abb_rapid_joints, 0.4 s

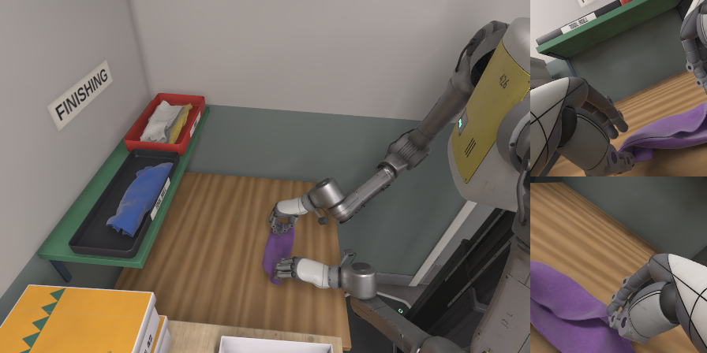R joints 9 14 -58 86 -24 -50 65, 501 -9 46, 13 7 -99, 97 19 14, 0, tips 19 50 132, 25 60 134, 6 58 134, -11 57 131. L joints -7 23 -54 79 -85 -52 132, 438 139 44, 60 -7 -80, -79 -24 -57, 27, tips 15 -29 135, 25 -72 136, 7 -72 135, -11 -72 131. Torso joints 938. Base. Camera 363 647 885, 22 -71 -66, -94 -33 4
T_ROB_R: MoveAbsJ [8.7,14.2,-58.0,86.5,-24.3,-50.3,65.0], vmax, fine, tool0;
T_ROB_R: g_MoveTo 0.0;
T_ROB_R: Set_thumb [18.7,50.4,131.5];
T_ROB_R: Set_index [25.0,59.9,134.2];
T_ROB_R: Set_middle [5.8,58.4,133.6];
T_ROB_R: Set_ring [-11.2,57.4,131.5];
T_ROB_L: MoveAbsJ [-7.5,23.3,-53.7,79.4,-85.4,-51.5,131.9], vmax, fine, tool0;
T_ROB_L: g_MoveTo 26.5;
T_ROB_L: Set_thumb [15.0,-29.0,134.7];
T_ROB_L: Set_index [24.6,-71.7,135.6];
T_ROB_L: Set_middle [6.7,-71.8,135.5];
T_ROB_L: Set_ring [-11.4,-72.3,131.4];
Set_torso [938.4];
Set_base [0.0,0.0,0.0];

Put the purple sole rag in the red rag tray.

T_ROB_R: MoveAbsJ [6.0,14.9,-57.3,89.3,-30.0,-49.7,66.8], vmax, fine, tool0;
T_ROB_R: Set_thumb [18.8,57.2,129.0];
T_ROB_R: Set_index [22.9,52.8,132.2];
T_ROB_R: Set_middle [5.7,57.3,132.8];
T_ROB_R: Set_ring [-11.2,56.9,131.5];
T_ROB_L: g_MoveTo 26.7;
T_ROB_L: Set_thumb [14.7,-28.4,134.6];
